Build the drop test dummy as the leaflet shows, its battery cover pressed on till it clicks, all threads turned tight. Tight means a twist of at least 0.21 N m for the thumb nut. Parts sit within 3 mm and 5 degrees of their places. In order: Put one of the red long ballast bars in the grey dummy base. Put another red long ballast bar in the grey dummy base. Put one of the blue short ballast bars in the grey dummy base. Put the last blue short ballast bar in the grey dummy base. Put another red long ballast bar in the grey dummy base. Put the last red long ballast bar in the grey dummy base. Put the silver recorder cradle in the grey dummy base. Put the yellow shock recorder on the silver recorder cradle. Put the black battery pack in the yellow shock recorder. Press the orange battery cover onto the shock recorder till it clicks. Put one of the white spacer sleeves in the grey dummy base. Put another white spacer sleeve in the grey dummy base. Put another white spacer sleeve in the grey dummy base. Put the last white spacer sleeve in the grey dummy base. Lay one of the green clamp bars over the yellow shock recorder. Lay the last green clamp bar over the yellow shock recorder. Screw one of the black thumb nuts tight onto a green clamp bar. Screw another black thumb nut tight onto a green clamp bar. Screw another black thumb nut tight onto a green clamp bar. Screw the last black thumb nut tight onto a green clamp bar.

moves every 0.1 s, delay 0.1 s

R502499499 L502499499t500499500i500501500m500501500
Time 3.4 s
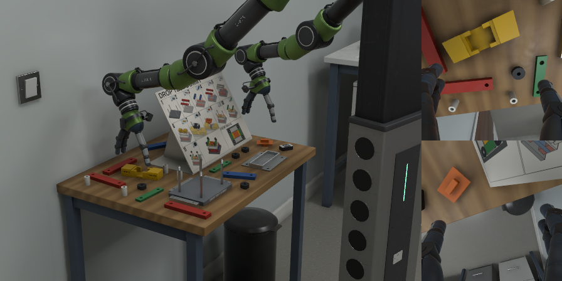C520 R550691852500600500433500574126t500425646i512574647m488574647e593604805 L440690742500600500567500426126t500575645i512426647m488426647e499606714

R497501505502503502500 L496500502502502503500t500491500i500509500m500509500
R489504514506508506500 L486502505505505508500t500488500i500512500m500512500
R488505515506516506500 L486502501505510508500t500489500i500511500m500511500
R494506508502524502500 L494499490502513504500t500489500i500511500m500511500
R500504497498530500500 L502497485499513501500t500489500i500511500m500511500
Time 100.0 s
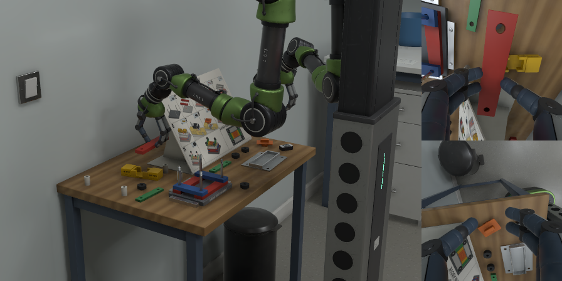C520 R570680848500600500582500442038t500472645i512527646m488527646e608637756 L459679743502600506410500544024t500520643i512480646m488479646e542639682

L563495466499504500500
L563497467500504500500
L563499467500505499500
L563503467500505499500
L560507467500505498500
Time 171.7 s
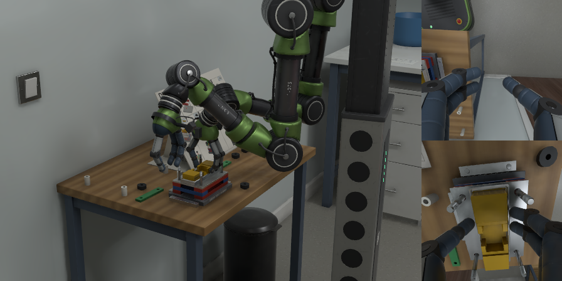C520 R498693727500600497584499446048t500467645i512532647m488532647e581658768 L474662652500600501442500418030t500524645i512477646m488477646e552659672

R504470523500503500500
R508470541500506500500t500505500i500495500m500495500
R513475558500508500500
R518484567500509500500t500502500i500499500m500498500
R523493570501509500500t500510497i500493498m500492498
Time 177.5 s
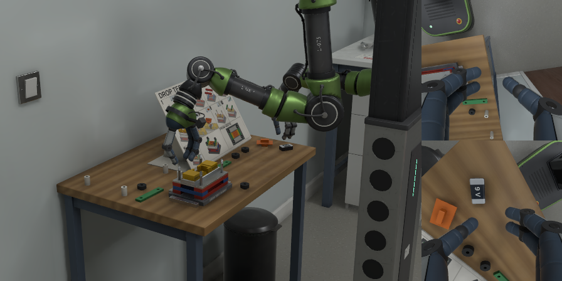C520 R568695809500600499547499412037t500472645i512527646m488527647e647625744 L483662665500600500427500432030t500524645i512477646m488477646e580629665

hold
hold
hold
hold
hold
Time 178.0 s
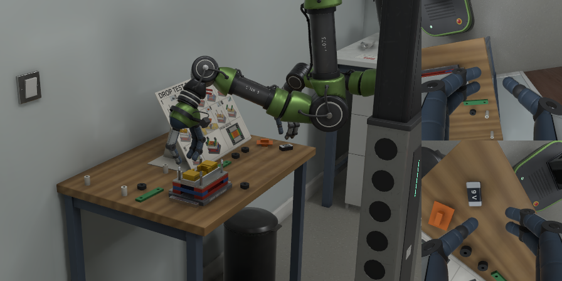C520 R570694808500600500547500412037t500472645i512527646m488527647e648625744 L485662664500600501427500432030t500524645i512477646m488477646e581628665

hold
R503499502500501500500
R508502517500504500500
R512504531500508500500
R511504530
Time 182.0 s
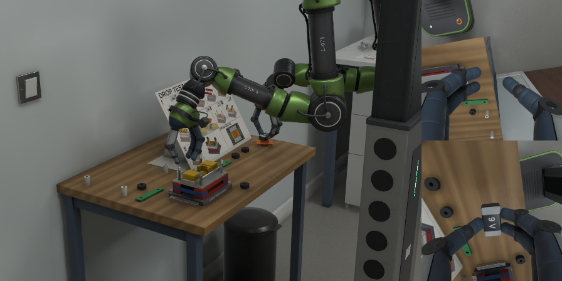C520 R548685778501600501576500435020t500481644i512519646m488519646e647627759 L485662664500600500427500432030t500524645i512477646m488477646e580628665

R453485441
R452485443
R450485444
R449486446
R447489448
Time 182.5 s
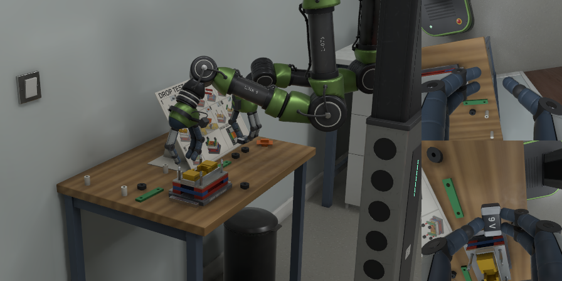C520 R528679754501600501578500437020t500481644i512519646m488519646e625630761 L485662664500600500427500432030t500524645i512477646m488477646e580628665

R446494449499498500500
R446499449499496500500
R448505449500493500500
R454508452500492500500
R464510459500492501500t500515495i500487496
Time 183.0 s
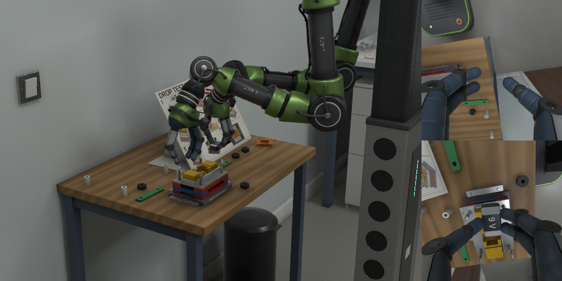C520 R505677733502600501580499440020t500481644i512519646m488519646e600626751 L484662664500600501427500432030t500524645i512477646m488477646e580628665

R477507471499494501500
R489504485
R497501494
Rt500514495i500488496m500487495
Ri500489496
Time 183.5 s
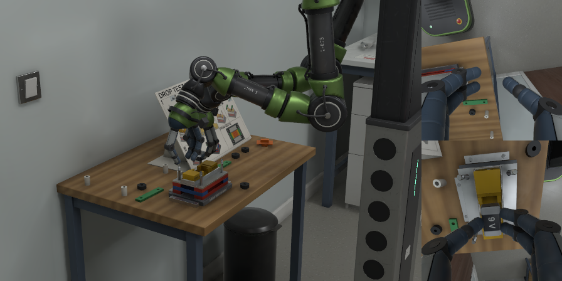C520 R495680721501600501585499447021t500481644i512519646m488518646e589622745 L484662664500600501427500432030t500524645i512477646m488477646e581628665

Rt500513495m500488495
R501501501t500513496
R501507501m500488496
R501514502
R501517502499499500500
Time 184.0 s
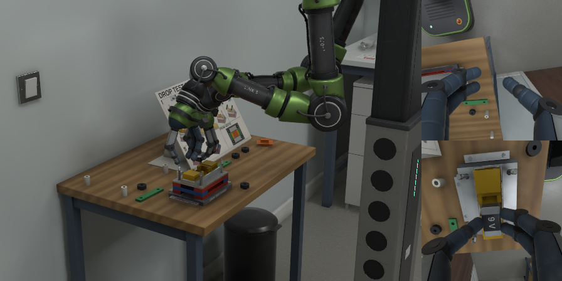C520 R495681721501600500585499447021t500481645i512519646m488518646e589622745 L484662664500600501427500432030t500524645i512477646m488477646e581628665

R501517502
R501512502t500512496i500490497
R501508501500500500500m500489496
R501505501i500491497
R501504500
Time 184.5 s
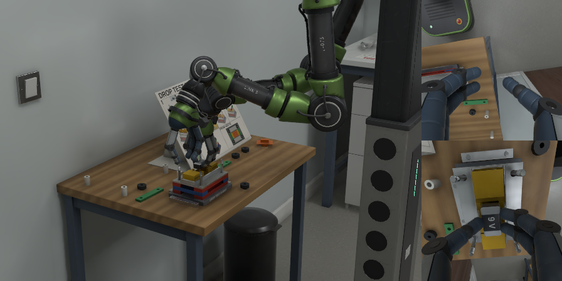C520 R495687722502600500585498447021t500481645i512519646m488518646e588621746 L484662664500600501427500432030t500524645i512477646m488477646e581628665

R501505500
R501505500
hold
R501502500t500508497i500493498m500492497
R501500500t500503499i500498499m500497499
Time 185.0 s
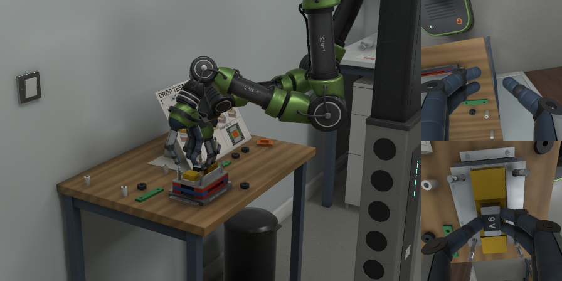C520 R495690722502600500585499447021t500481645i512519646m488518646e588621745 L485662664500600501427500432030t500524645i512477646m488477646e581628665

Rt500499500i500501500m500501500
Rt500498500i500502500m500502500
Rt500497500i500503500m500503500
Rt500497500i500503500m500503500
Rm500503500
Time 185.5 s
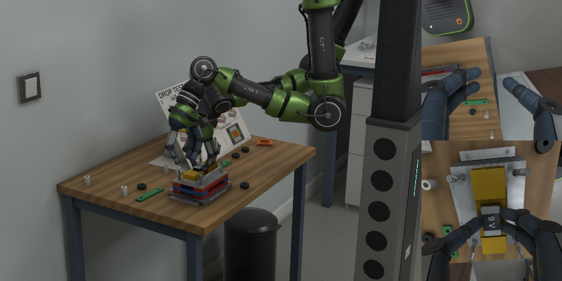C520 R495690721502600500585499447026t500478645i512521646m488521646e588621745 L485662664500600501427500432030t500524645i512477646m488477646e581628665

Rt500498500i500502500m500503500
Ri500502500
R502494502t500498500
R503486505500501500500
R507478517500504500500
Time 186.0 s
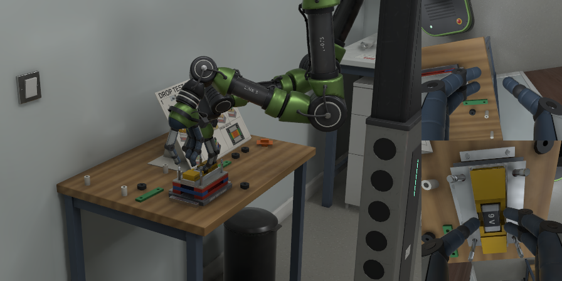C520 R495689722501600500585499447033t500474645i512524646m488524646e588621745 L484662664500600501427500432030t500524645i512477646m488477646e581628665

R515475535500507500500
R524479552500510500500t500504500i500496500m500496500
R530485561500512500500
R534492563500514500500
R535498563501514500500t500502500
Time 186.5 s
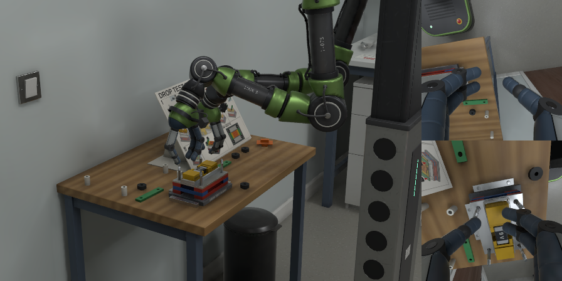C520 R502681738501600499578499437027t500477645i512522646m488521646e596625752 L485662664500600501427500432030t500524645i512477646m488477646e581628665

R536504562501515500500t500509497i500493498m500493498
R535508562501515500500t500502500i500499500m500499500
R534512563501516500500t500507498i500494499m500494499
R532515563501517499500t500496502i500502501m500503501
R531517563501518499500
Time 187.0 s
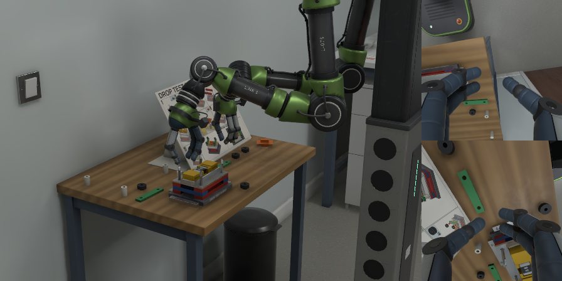C520 R516683765501600499563499422016t500483644i512517645m488517645e611629759 L485662664500600501427500432030t500524645i512477646m488477646e580628665

R530518563501518500500
R531518563501518500500
R531517562501519500500
R533515562501520500500
R534512562501521500500
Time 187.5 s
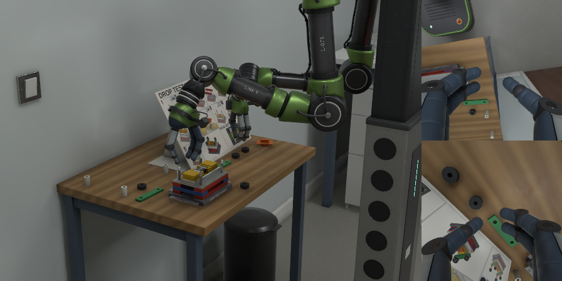C520 R528691791501600499540498408024t500479645i512519646m488520646e619630761 L485662664500600501427500432030t500524645i512477646m488477646e580628665

R537508561501521500500
R539505560501521500500
R541502559501521500500
R542501559501522500500
R539501553501521500500
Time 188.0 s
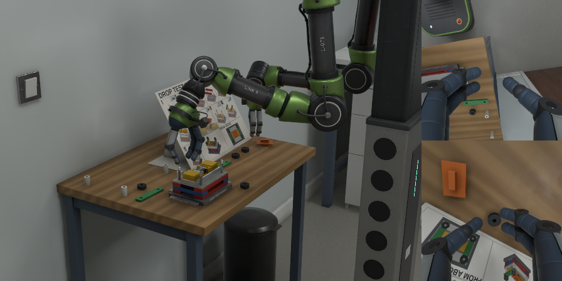C520 R544694816501600499511498401024t500479645i512519646m488520646e622630761 L485662664500600501427500432030t500524645i512477646m488477646e580628665

R532502544501518500500
R522502530502512500500
R512501517502507500500
R505500506501503500500
hold
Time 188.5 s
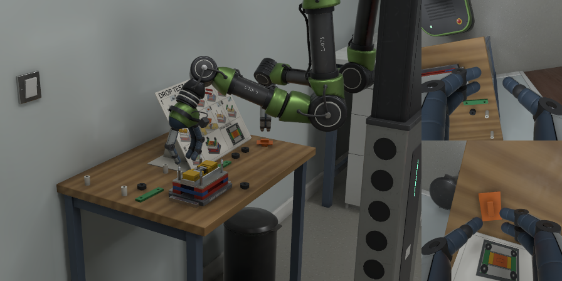C520 R554695831500600500490500400024t500479645i512519646m488520646e621630762 L485662664500600501427500432030t500524645i512477646m488477646e580628665

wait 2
R501500500
R501501500
R500507500
R499515500
R499521500
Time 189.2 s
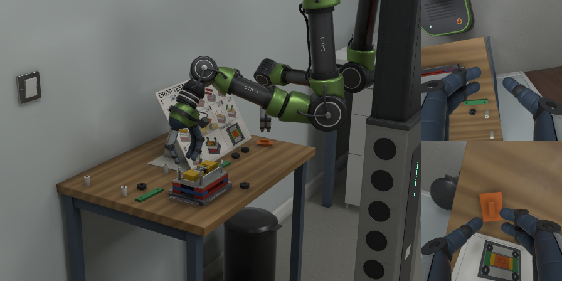C520 R554696831500600500490500401024t500479645i512519646m488520646e621630763 L485662664500600501427500432030t500524645i512477646m488477646e580628665

R500523500501499500500
R500521500
R500519500
R500515500
R501512499t500504500i500497500m500497500
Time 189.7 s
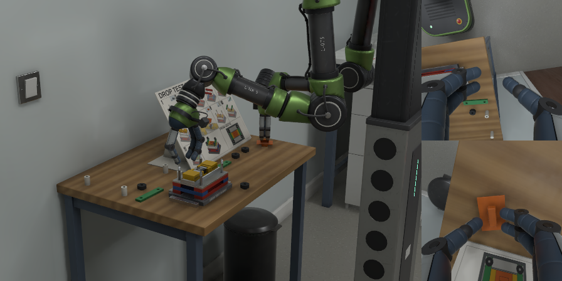C520 R554705831500600500491500400024t500479645i512519646m488520646e620630764 L485662664500600501427500432030t500524645i512477646m488477646e580628665

R501507499t500508500i500494500m500493500
R501504499t500508498i500495499m500495499
Rt500502500i500498500m500498500
Rt500504500i500501500m500496500
Rm500497501
R501501500m500499501
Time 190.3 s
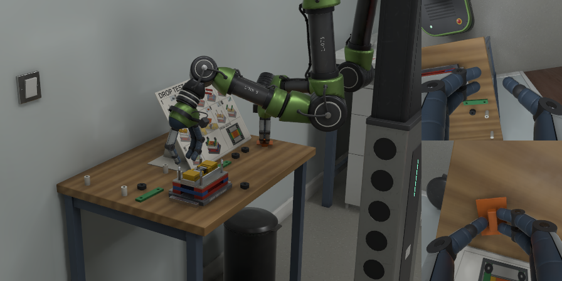C520 R553708831500600501491501400012t500486645i512515646m488515646e619630764 L485662664500600501427500432030t500524645i512477646m488477646e580628665

Rt500509496i500492498m500492497
Rt500519489i500483494m500484493
R501496499t500524485i500479491m500479490
R500485498t500522487i500482492m500481491
R496475487501496500500t500523487i500480491m500479490
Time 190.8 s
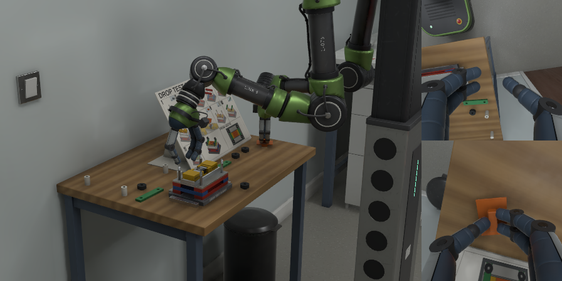C520 R553707831500600500491500400006t500490643i512513646m488513646e619630764 L485662664500600501427500432030t500524645i512477646m488477646e580628665

R488470468501490500500t500524486i500478490m500477489
R479470450500484500500
R472473440500481500500
R469474437499479500500
R469475436499478500500
